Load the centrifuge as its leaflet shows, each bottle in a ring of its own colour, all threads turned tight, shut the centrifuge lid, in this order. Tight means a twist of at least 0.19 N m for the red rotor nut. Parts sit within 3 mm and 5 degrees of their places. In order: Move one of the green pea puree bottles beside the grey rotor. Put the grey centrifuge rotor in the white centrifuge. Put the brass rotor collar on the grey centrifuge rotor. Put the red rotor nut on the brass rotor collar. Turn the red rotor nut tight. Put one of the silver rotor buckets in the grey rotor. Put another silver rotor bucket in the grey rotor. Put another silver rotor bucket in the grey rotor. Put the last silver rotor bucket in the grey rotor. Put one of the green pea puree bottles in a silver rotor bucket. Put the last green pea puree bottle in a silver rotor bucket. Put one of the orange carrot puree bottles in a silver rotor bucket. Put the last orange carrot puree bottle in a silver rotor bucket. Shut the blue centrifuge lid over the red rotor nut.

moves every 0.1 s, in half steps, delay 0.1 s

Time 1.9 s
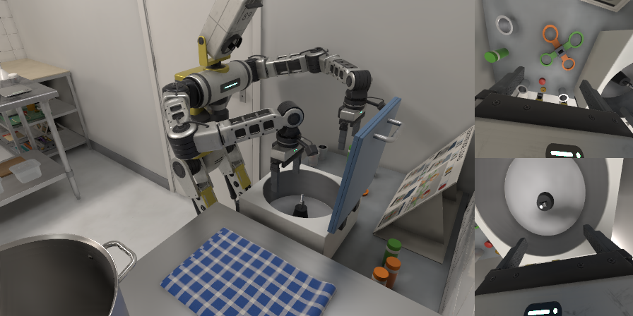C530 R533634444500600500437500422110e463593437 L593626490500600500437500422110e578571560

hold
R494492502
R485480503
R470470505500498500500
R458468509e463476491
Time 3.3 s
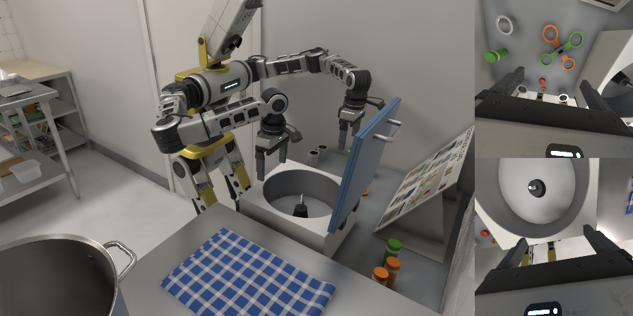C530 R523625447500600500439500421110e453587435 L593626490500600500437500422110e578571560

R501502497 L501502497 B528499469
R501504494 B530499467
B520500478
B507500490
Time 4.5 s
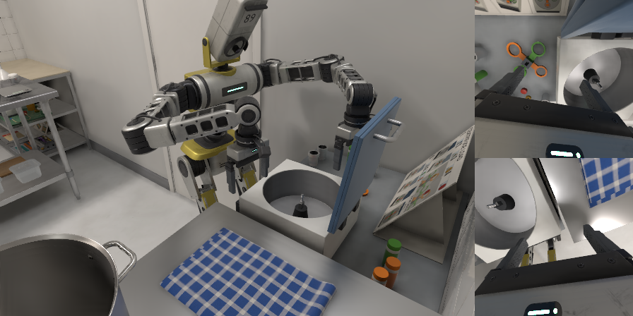C530 R502625430500600500421500438110e432587435 L581626455500600500421500439110e583571527

R498500499 B499500431
B499500426
B500500423
L498500499 B500500420
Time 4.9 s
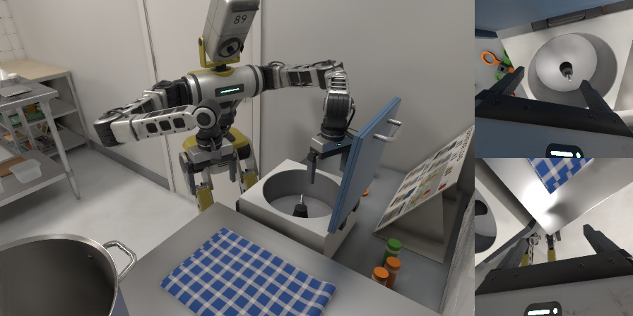C530 R480625427500600500412500453110e409587447 L562626438500600500411500454110e575571506

B500500419
R499500502 B499500418
B499500419
B500500420
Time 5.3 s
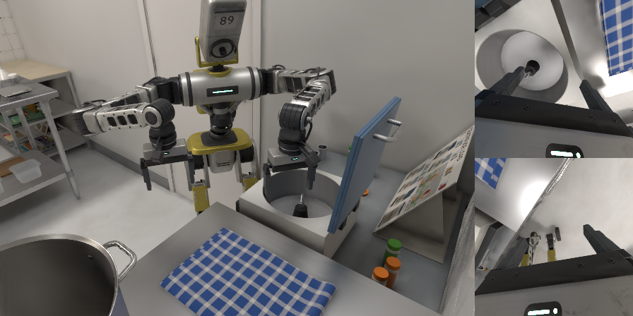C530 R449625431500600500403500476110e385587467 L532626421500600500403500477110e561571484

B500500423
B500500426
B500500431
B500500436
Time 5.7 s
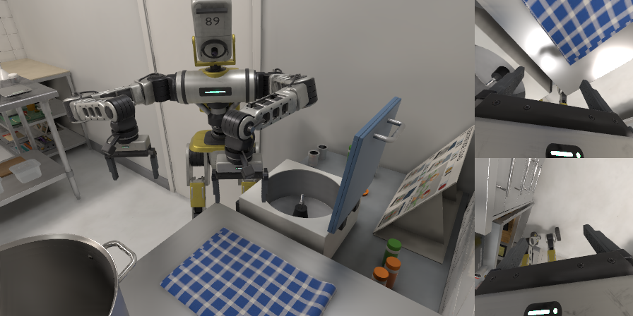C530 R421625441500600500400500499110e367587492 L499626412500600500400500501110e542571466

L502500500 B499500442
B499500449
R502500500 B500500456
B500500464
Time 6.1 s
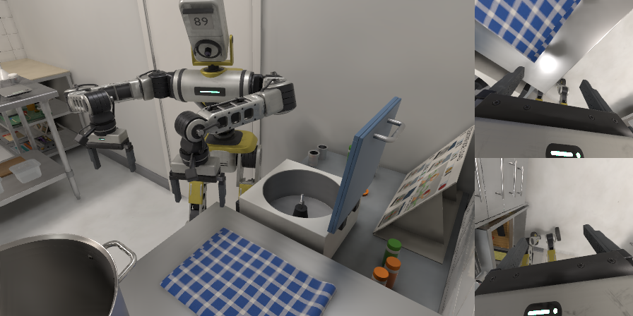C530 R399625456500600500402500520110e358587512 L470626411500600500402500521110e526571457

L502500498 B500500473
L502500500 B500500482
R502500498 L504500499 B500500491
R502500498
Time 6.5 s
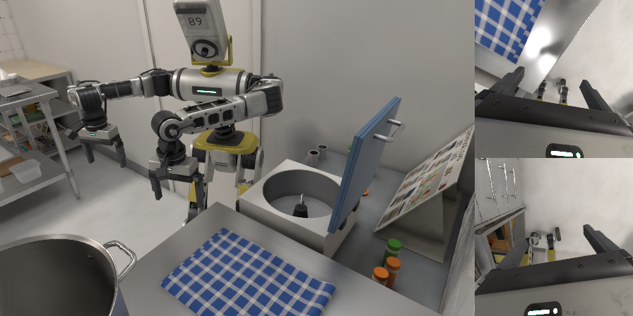C530 R391625463500600500404500528110e355587523 L457626413500600500405500530110e517571453

hold
hold
hold
L520500506500502502460
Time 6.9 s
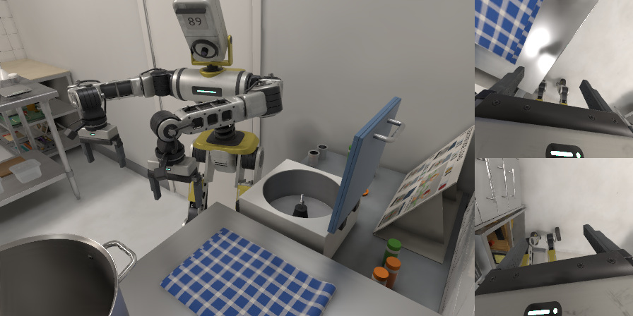C530 R391625463500600500404500529110e355587523 L457626412500600500405500530110e517571452

L544498515501504506460
L573498525502504508460
L594502535502506510480
L609504540503508514500e638502523
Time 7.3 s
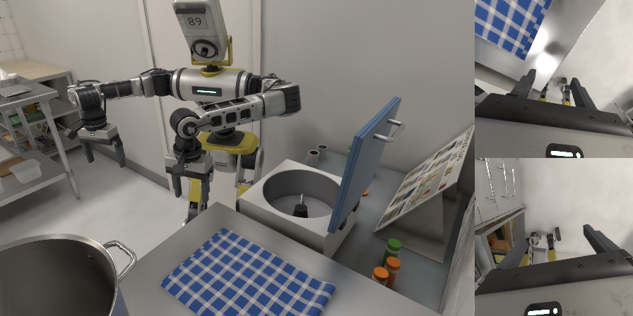C530 R391625463500600500404500529110e355587523 L466626415497600500405497532069e530571452

L618502542503508514500
L620502543505508511500
L621502545505508511500
L620502543505508513500
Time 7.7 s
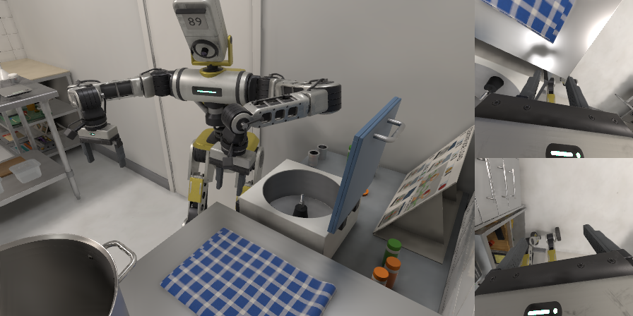C530 R391625463500600500404500529110e355587523 L494626425486599503409486538050e560573459

L620502543505508513500
L620502543507510513500
L620500541507510513500
L622500541507510513500
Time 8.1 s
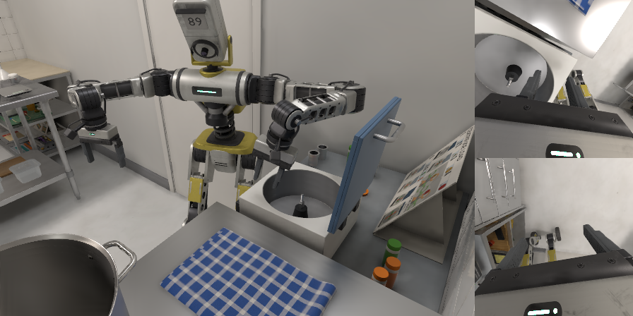C530 R391625463500600500404500529110e355587523 L520626434476597507413475543050e583580476

L622502543505510511500
L621502545502506510500
L621502545498504509500
L619504548493500504500e526538601
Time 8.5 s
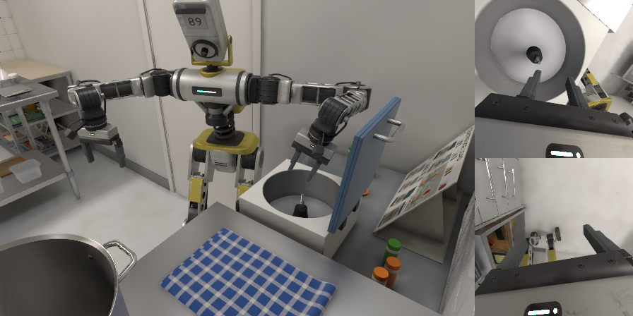C530 R391625463500600500404500529110e355587523 L546627444468594510418467547050e596587497

L619506549488498501500e518546600
L621506545483498498500e509542598
L625508536478500493500e502536592
L629512517473508490500e498524564
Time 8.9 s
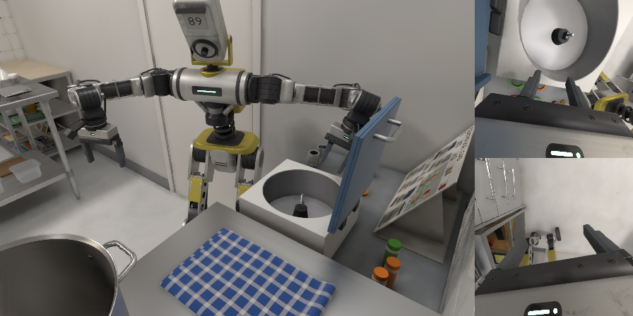C530 R391625463500600500404500529110e355587523 L571628454467595499418472550050e601596519

L629514492470520486500e496520538
L625516462470530484500
L615518438470536484500
L590518415470536486500
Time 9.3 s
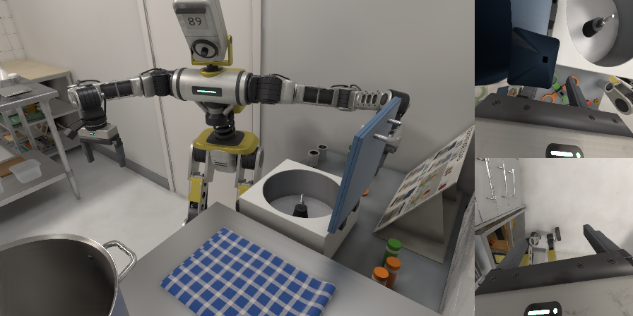C530 R391625463500600500404500529110e355587523 L598631450474595483426492567050e600600528

L562518398471532490500
L527518381476518495500
L498522371482504502500
L477528370486486511500
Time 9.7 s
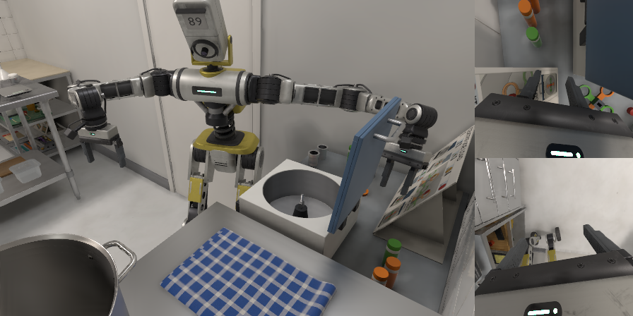C530 R391625463500600500404500529110e355587523 L608634431474592472439507579050e600595514

L469532376490470519500
L468538392493464522500
L473540414494464520500
L484536446495474513500
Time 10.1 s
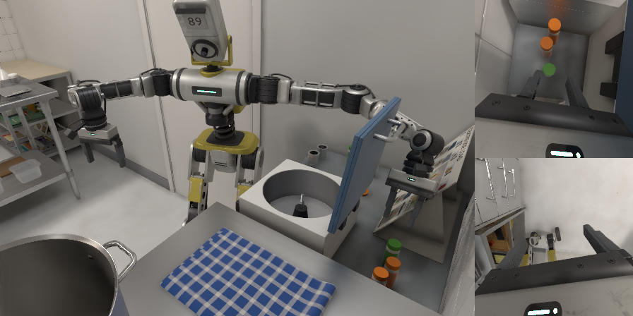C530 R391625463500600500404500529110e355587523 L602643403468585459424503565050e595588495

L494528473495486507500
L497516488
L499506496500498500500
hold
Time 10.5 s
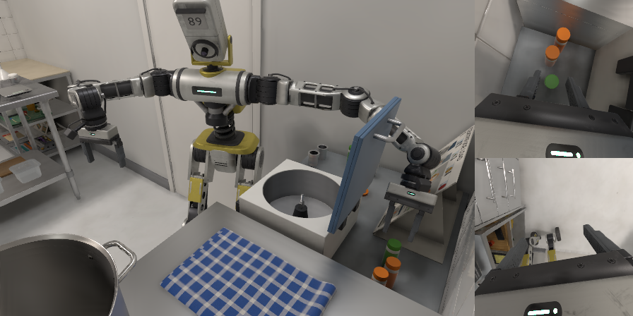C530 R391625463500600500404500529110e355587523 L600647398468583454418500558050e593588490

hold
L500514500
L498528500
L500542502
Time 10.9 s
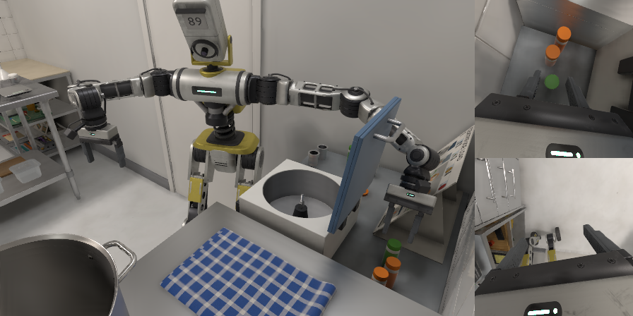C530 R391625463500600500404500529110e355587523 L600649398468583454418500557050e593588489

L500548502
L500544502
L500532502
L502516500
